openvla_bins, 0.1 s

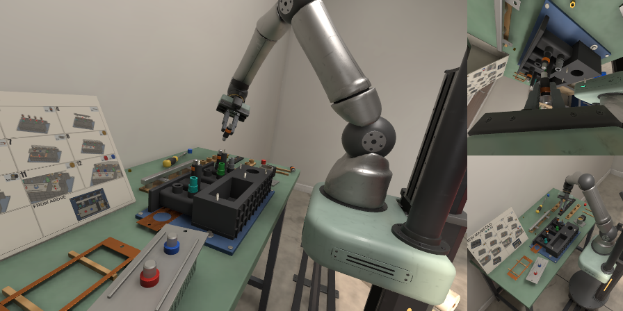R -19 -89 778, -19 84 -50, 90 35 25, 19. Base. Camera 311, 12 -96 -26

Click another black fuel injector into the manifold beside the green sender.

116 136 114 120 139 111 1 128 128 128
